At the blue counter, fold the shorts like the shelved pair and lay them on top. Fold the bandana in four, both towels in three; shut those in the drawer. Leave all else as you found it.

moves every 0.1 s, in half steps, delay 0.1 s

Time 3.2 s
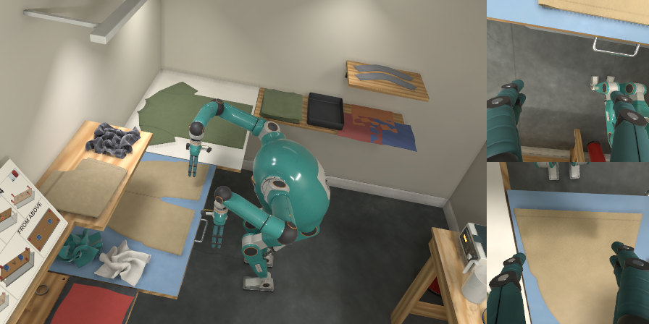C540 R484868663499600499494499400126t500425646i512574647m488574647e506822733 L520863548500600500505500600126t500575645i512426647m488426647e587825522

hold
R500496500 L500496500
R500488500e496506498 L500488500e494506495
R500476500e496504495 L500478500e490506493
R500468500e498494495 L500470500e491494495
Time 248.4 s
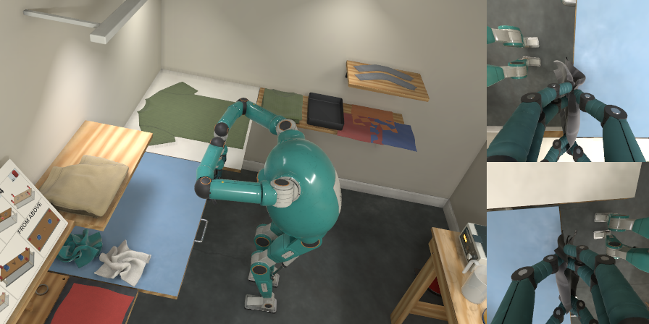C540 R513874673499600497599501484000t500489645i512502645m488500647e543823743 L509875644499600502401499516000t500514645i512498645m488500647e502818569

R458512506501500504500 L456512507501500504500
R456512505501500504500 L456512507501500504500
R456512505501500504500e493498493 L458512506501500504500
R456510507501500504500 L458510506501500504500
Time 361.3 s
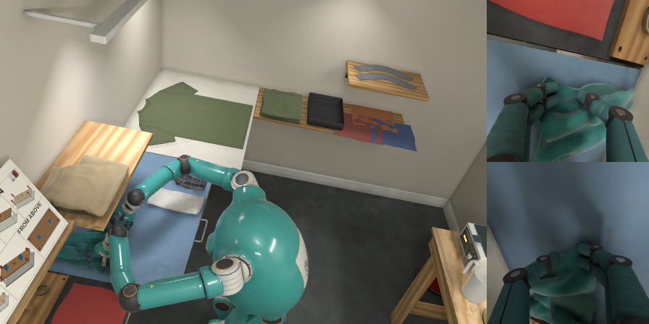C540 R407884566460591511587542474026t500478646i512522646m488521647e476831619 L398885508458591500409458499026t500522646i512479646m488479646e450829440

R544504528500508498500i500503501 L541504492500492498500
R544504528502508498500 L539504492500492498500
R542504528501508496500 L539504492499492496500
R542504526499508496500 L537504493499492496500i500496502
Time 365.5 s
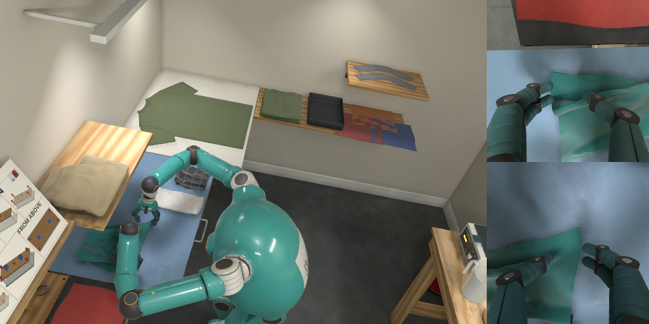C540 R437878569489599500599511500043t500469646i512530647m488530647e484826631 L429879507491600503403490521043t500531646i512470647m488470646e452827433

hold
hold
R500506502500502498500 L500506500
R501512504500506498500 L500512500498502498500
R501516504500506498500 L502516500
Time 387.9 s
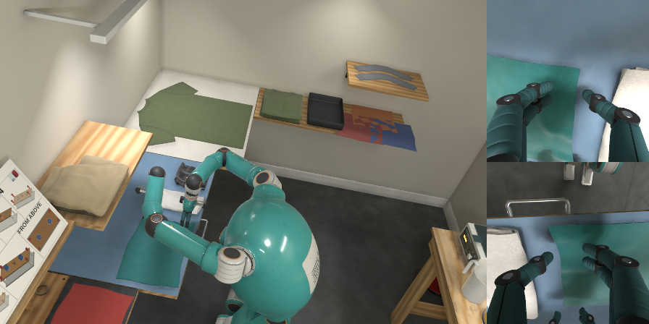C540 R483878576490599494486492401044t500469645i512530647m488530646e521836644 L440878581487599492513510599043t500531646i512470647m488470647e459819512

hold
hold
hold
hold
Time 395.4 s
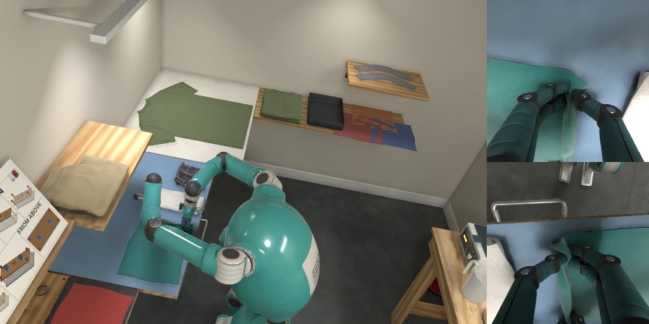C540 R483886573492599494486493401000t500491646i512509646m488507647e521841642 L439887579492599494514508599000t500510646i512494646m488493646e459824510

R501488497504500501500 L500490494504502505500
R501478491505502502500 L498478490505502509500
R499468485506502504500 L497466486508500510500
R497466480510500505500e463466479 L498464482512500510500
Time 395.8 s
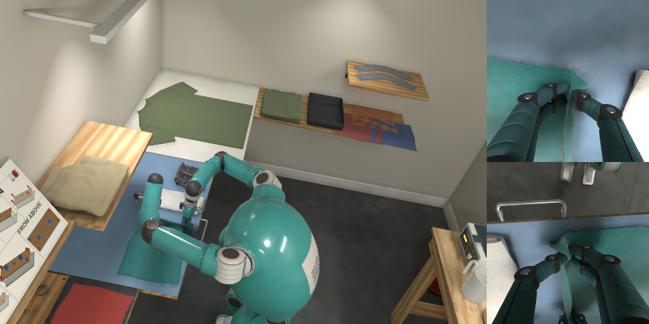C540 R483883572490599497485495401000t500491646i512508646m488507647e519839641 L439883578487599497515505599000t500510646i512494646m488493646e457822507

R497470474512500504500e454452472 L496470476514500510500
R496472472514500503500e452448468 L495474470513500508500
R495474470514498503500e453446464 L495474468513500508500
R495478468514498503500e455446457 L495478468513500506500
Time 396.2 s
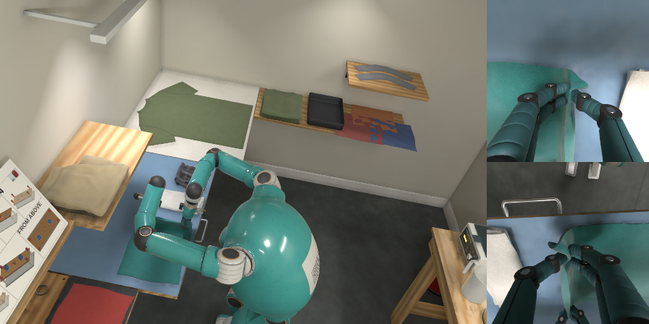C540 R482875566486599507486505401000t500491646i512508646m488507647e507827633 L438876571478597508515495599000t500510646i512494646m488493646e451819492

R495484463514500503500e455448452 L493484464512498504500
R495490462513500502500e458452447 L493490462513498502500
R494494460512500498500e461456446 L490496461513500500500
R492496460512500498500e466456440 L490496459512500498500
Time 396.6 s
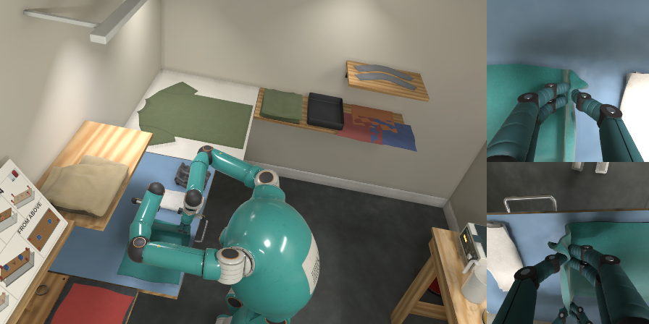C540 R481873559485598516486514402000t500491646i512508646m488507647e500819625 L437873564476596516514487598000t500510646i512495646m488493646e449819483

R492502460512500498500e469460439 L490500461512500498500
R494506460511500496500e473476437 L490506461513500495500
R495512462511500494500e476482440 L491514463512502493500
R493518464511500496500e480480439 L492518465510502492500
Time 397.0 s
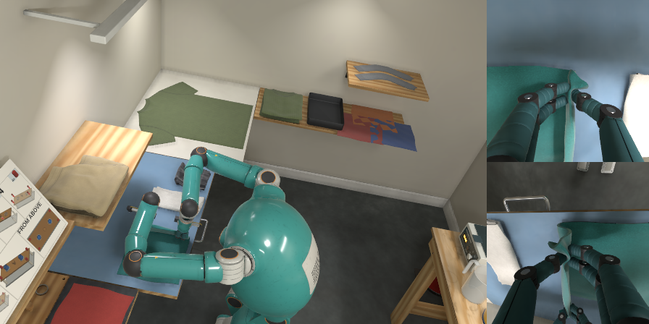C540 R480873550488596525486523404000t500490646i512508646m488507647e493811611 L435874556479594525514477596000t500510646i512495646m488493646e448820469

R494520466509500497500e483490442 L492520467510502492500
R495514474507502495500 L492514473509500495500
R498512482505502496500 L495514481505500496500
R498506490504500499500 L495504491
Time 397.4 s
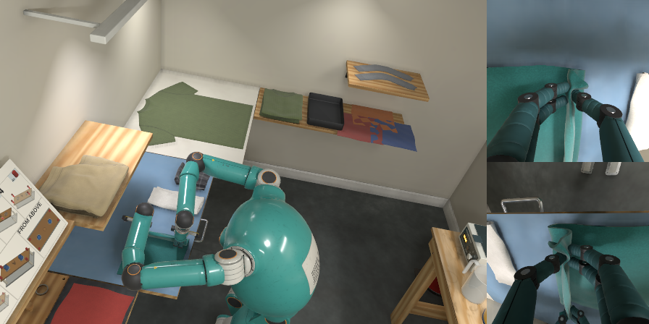C540 R478877544491594532486530406000t500490646i512508646m488506647e489809599 L433877549483593532514470595000t500510646i512495646m488493646e449823458

hold
hold
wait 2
R501502496 L499504496501500497500
R501506491501500497500 L499508492502502495500
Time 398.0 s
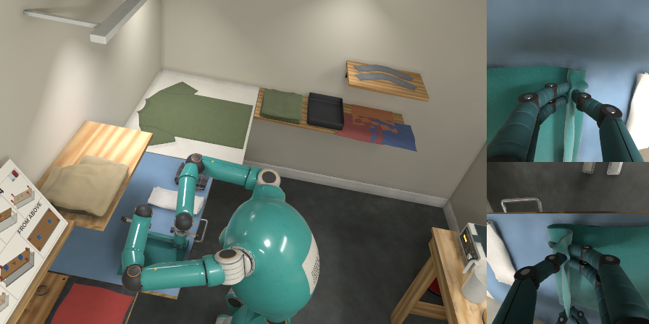C540 R478877543491594533486531406000t500490646i512508646m488506647e489810597 L433878549484593532514470594000t500510646i512495646m488493646e450824456

R500510487502500495500 L497512486504502494500
R499514485502502495500 L498514482505502492500
R499516485505502496500 L498516482507502491500
R500518487505500496500 L496518484505502492500
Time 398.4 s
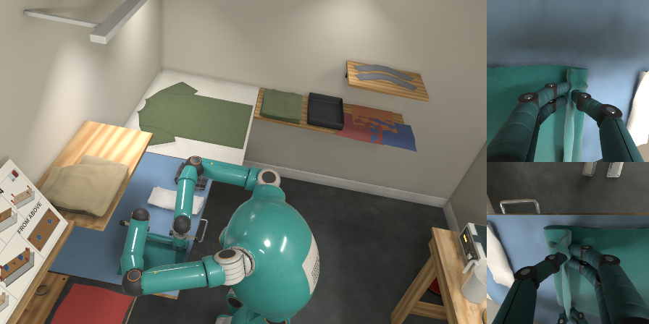C540 R478879540494594534487533407000t500490646i512508646m488506647e488811593 L433880546489593535514467593000t500510646i512495646m488493646e451825452

R501516491505500496500e497502480 L495516487504502494500
R500512494e498492482 L497512492503502497500
L499506496
hold
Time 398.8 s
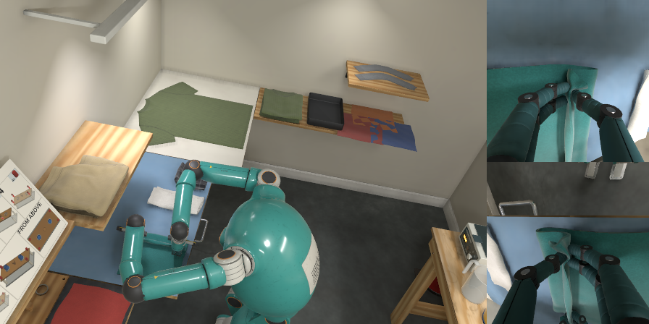C540 R478883538496593537487537408000t500490646i512508646m488506647e487812589 L433883543493592538514463592000t500510646i512495646m488493646e452828448

hold
hold
R501500497t500513493i500492496m500491495 L499500498t500487494i500508497m500507497
R501498496t500500497i500504499m500504498 L499498496t500500498i500495500m500495500
R501498496t500485499i500517501m500518500 L498498494t500515499i500481501m500482501
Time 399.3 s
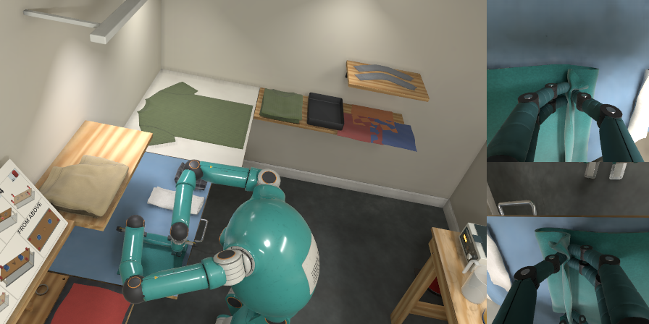C540 R478883538496593537487536408000t500490646i512508646m488507646e487811588 L433883543493592539514463592000t500510646i512495646m488493646e452827448

R501498496t500480500i500521501m500520501 L500498494t500520500i500477501m500479501
R498496494t500480501i500519501m500521501 L501498496t500519500i500480500m500481500
R498496494t500490500i500510500m500511500 L501498496t500510500i500489500m500490500
R499498496t500497500i500503500m500505500 L500498494t500503500i500496500m500496500
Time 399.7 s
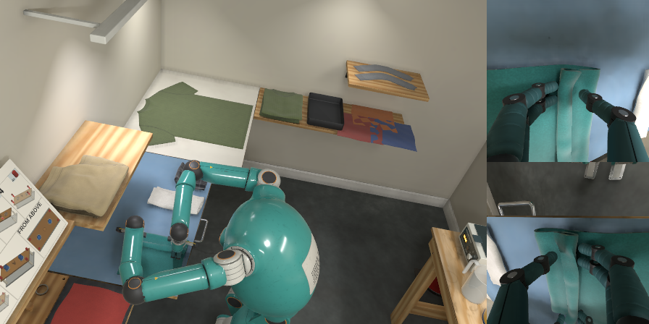C540 R478882537496593537487536408036t500472645i512526647m488525647e487811587 L432883542493592539514462592037t500528646i512474647m488474646e452827447

R499498496 L500498494
R499498496 L499498496t500499500
R500498494 L499498496
R500498494 L501498496
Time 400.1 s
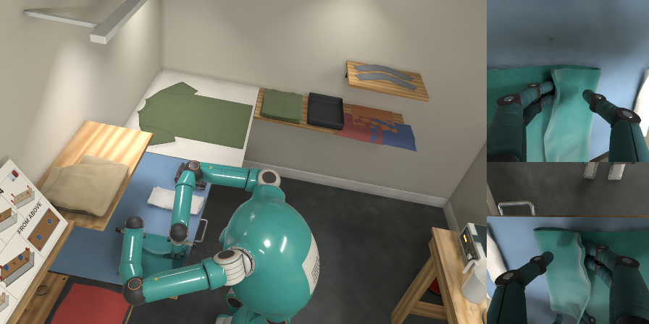C540 R477882536496593537487536408043t500469645i512529646m488530647e487811586 L432882541493592539514463592044t500531645i512470647m488470646e453827446

R501498496 L501498496
R499498496 L498498494
R498498494 L498498494
R500498494 L501498496
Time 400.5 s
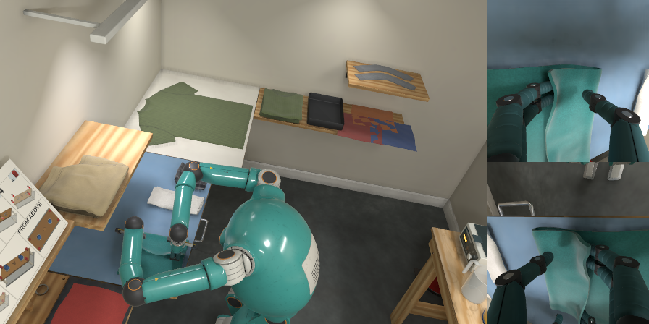C540 R477881535496593537487536408043t500469645i512529646m488530647e487811585 L432882540493592539514463592043t500531645i512470647m488470646e453826445

R501498496 L501498496
R499498498
hold
L500500500
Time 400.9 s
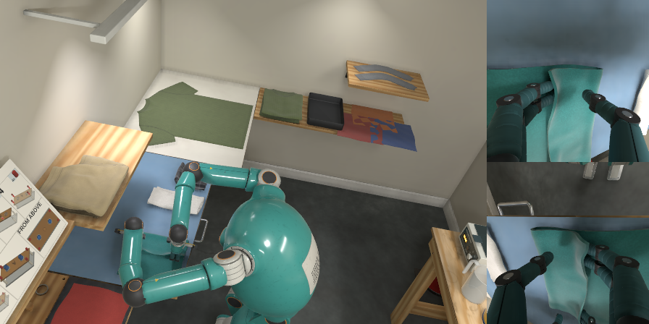C540 R477881534496593537487536408043t500469645i512529646m488530647e487811584 L432881539493592539514463592043t500531645i512470647m488470646e453826444

hold
R499500498 L499500498
R498498490 L498498490
R498498477498502501500 L499498479496498501500
R496498465494502502500 L497498467492498503500
R495496455492500501500 L493496458491500503500
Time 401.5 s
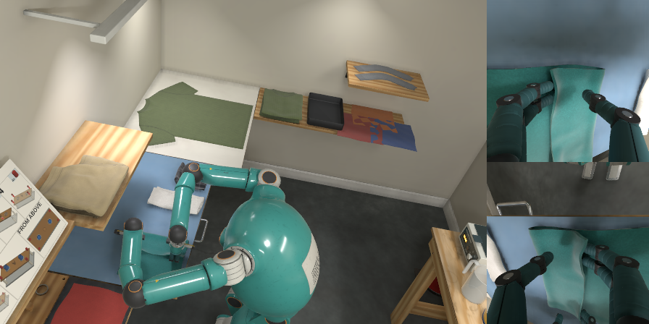C540 R477880532496593537486536408043t500469645i512529646m488530647e487811582 L432881536493592538513464592043t500531645i512470647m488470646e454825442

R495496451490500502500 L494494453488500502500
R495496451488500502500 L496496453488500502500
R495496451485500501500 L494496453485500501500
R495496451484500502500 L494496453484500502500
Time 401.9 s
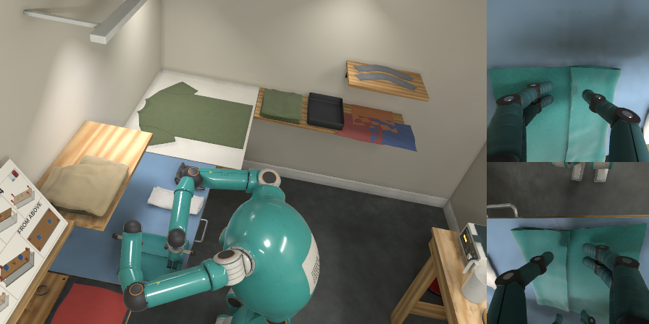C540 R476879520495596529486528405043t500469645i512529646m488530647e487812575 L430880525491595529514473595043t500531645i512470647m488470646e456821436

R496498453484500502500 L495496455484500502500
R494496453484500502500e502500487 L494496453484500502500
R493496451484500502500e502500482 L494496453485500501500
R496496453485500501500e502502482 L494496453485500501500
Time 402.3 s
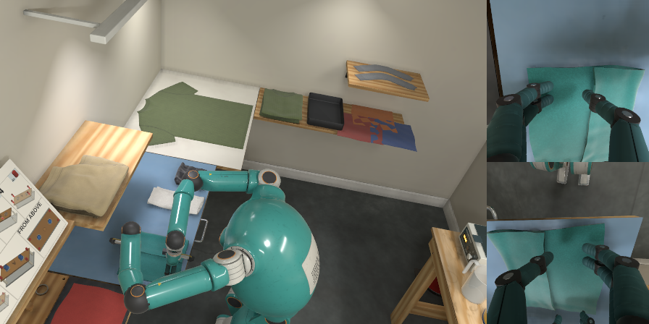C540 R475879510495598518486517403043t500469645i512529646m488530647e488813573 L430879516490598518514483598043t500531645i512470647m488470646e457819434

R497498463487500500500 L495498463487500500500
R497498474492500501500 L498498475492500501500
R497500486 L498500488496500499500
R501500496498500501500
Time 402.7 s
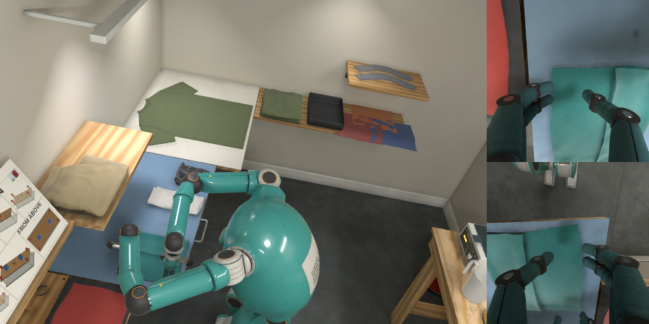C540 R474878501494599509485508401043t500469645i512529646m488530647e488814569 L429879507489599510514492599043t500531645i512470647m488470646e458817431

L500500500
hold
L500500500
R500506500500498500500 L500506500
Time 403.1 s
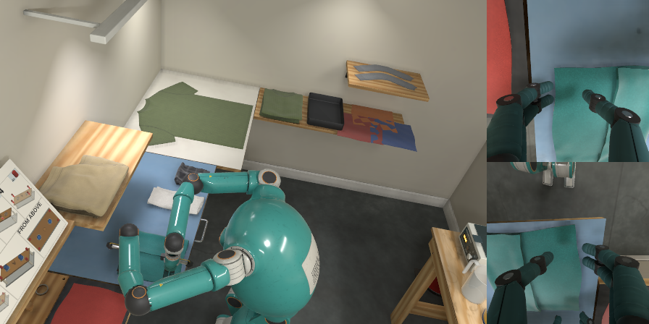C540 R474878501494599509485508401043t500469645i512529646m488530647e488814569 L428879507490599509514492599043t500531645i512470647m488470646e458817431

R501514502498494501500 L501514502497500499500
R501516504498492501500 L501516502497502497500
R501516504498492501500 L501516502
R503516501497494499500 L500516500499500496500
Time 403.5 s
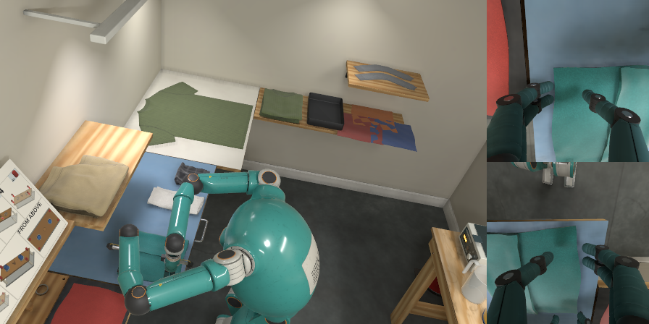C540 R474881502493599507490507401043t500469645i512529646m488530647e488816571 L429881507491599508515493599043t500531645i512470647m488470646e457818433

R503516501497494499500 L501516502
R501514502500492500500 L501514502497500499500
R501514502500494500500 L501514502497500499500e496500508
R503508501498496501500 L500508500499500498500
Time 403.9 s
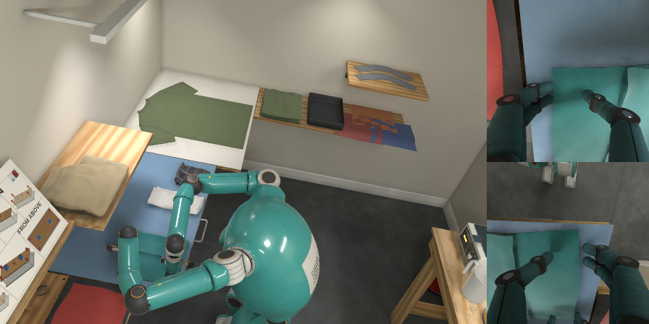C540 R474884502493600506494506400043t500469645i512529646m488530647e488817571 L429885508493600507514494599043t500531645i512470647m488470646e457820434

L500502500
R500500500500500500500
hold
hold
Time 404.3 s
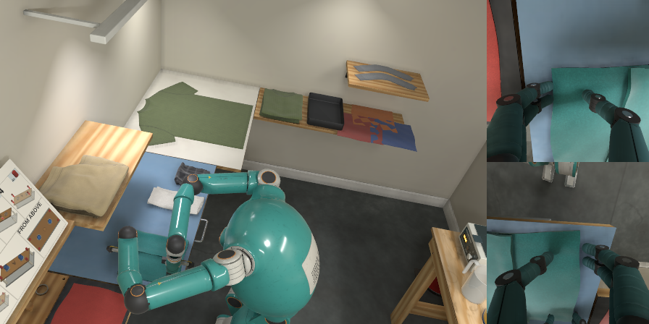C540 R474885502493600505496505400043t500469645i512529646m488530647e488818572 L429886508494600506514495599043t500531645i512470647m488470646e457819434

R500504500 L498502501
R500506500 L498506501
R500506500 L500508500
R500506500 L500506500
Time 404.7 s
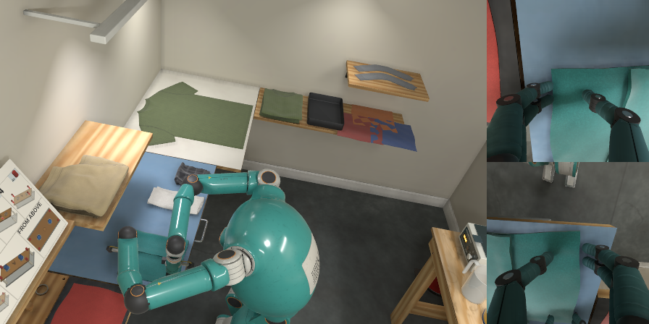C540 R474886502493600506496505400043t500469645i512529646m488530647e488818572 L429886508494600506514495599043t500531645i512470647m488470646e457820434

R500506500 L500506500
L500508500
R499506503i500501501
Lm500500501
hold
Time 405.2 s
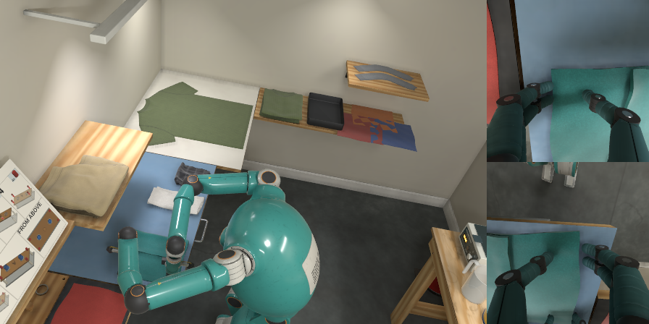C540 R474886502493600505496505400043t500469645i512529646m488530647e488819572 L429887508493600506514495599043t500531645i512470647m488471646e457820434

hold
Rt500505500i500496501m500495500 L501506502t500495500i500505500m500504501
hold
Rt500505500m500495500 Lt500495500i500505500
Rt500505500i500495500m500495500 L501506502t500495500i500505500m500505500
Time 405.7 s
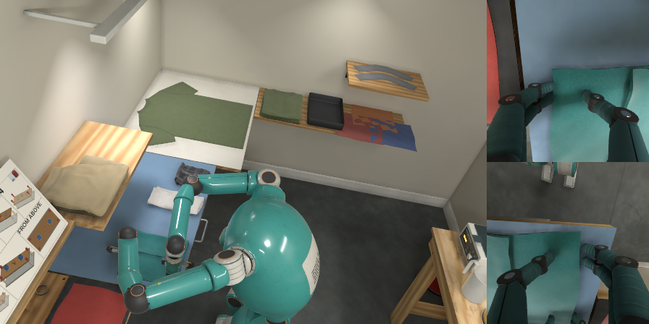C540 R474886502493600505496504400037t500473645i512528646m488526647e488819572 L429887507493600506514495599037t500527645i512474647m488471646e456820435

Rt500505500m500495500 Lt500495500i500505500
Rt500505500i500495500m500495500 Lt500495500i500505500
Rt500505500i500495500m500495500 L501504502t500495500i500505500m500504500
Rt500505500m500495500 Lt500495500i500505500m500504500
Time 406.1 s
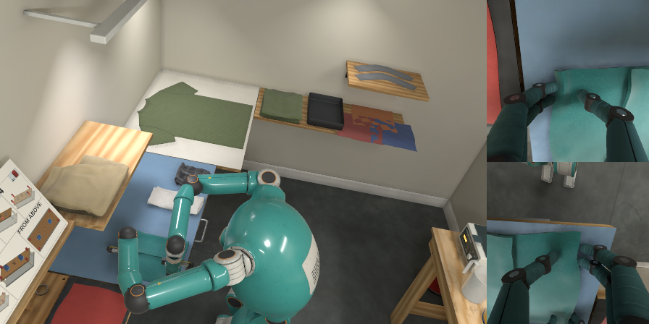C540 R474886502493600504496504400029t500478645i512526646m488521647e488819572 L429887508493600506514495599029t500522646i512479647m488473646e456820435

Rt500505500i500495500m500495500 L500506500t500495500i500505500m500504500
Rt500505500i500501500m500495500 Lt500495500i500505500m500504501
Rt500505500i500501500m500495500 Lt500495500i500505500
Rt500505500m500494500 Lt500495500i500505500m500504501
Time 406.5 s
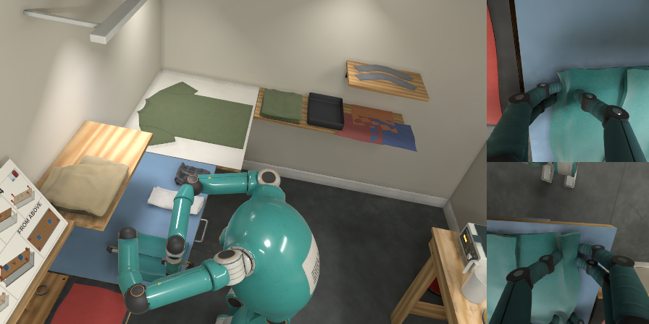C540 R474886502493600505496505400020t500483646i512524646m488516647e488819572 L429887508493600506514495599020t500517646i512484647m488476646e457820434

Rt500505500m500494500 Lt500494500i500505500m500505500
R500506500t500505500m500493500 Lt500494500i500505500m500505500
Rt500505500i500501501m500493499 Lt500494500i500506500m500505500
Rt500505500m500493499 Lt500494500i500506500m500505500
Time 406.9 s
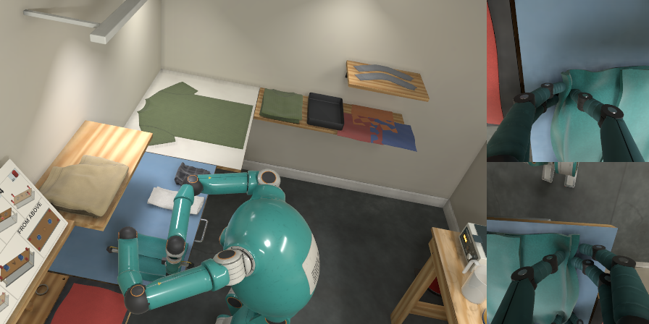C540 R474886502493600505496505400012t500488646i512524646m488510648e488819572 L429887508493600506514495599009t500511646i512490647m488480647e457820434

Rt500506500m500493499 Lt500493499i500507499m500505500
Rt500501499m500493499 Lt500499499i500508499m500505500
Rt500503499m500496498 Li500504499m500506500
R500506500t500509496i500495499m500492496 Lm500506500
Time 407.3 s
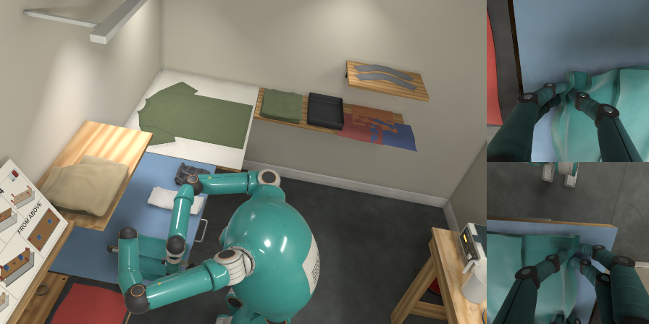C540 R474886502493600505496505400010t500490647i512525646m488509648e488819572 L429887508493600507514494599004t500509647i512492648m488483647e457820434

Rt500515494i500491498m500488494 Lt500498499m500506500
Rt500518492i500488497m500485493 Lm500506500
Rt500516492 Lm500507499
Rm500484493 L498506501m500507499
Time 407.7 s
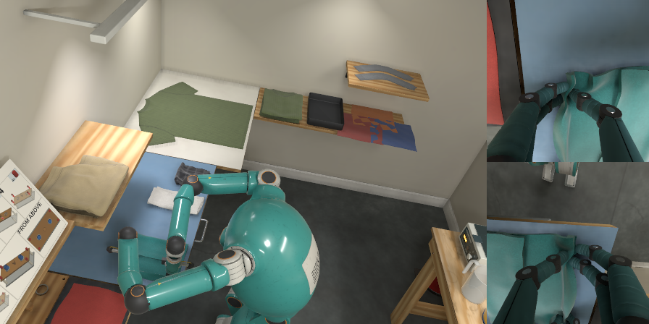C540 R474886502493600506496505400003t500493645i512518645m488508648e488819572 L429887508493600506514495599004t500511647i512493648m488487648e457820434

R500506500 Lm500507499
Li500503499m500502499
Lt500491497i500508497m500506498
Lt500486494i500512495m500510496
Lt500482491i500515493m500514494
hold
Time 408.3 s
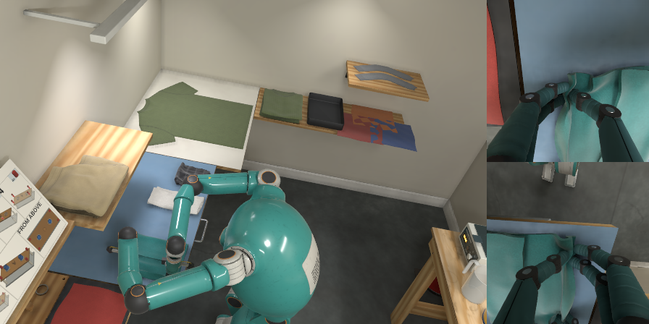C540 R474886502493600505496505400003t500493645i512517645m488508648e488819572 L429887508494600506514494599000t500510646i512494648m488490647e457820434

hold
L498506501
hold
hold
R500508500
hold
R500506500
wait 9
L497508499
hold
L497506499
hold
hold
R501498502500500500500 L499498503499500504500
R501488504499502503500 L499488504499500509500
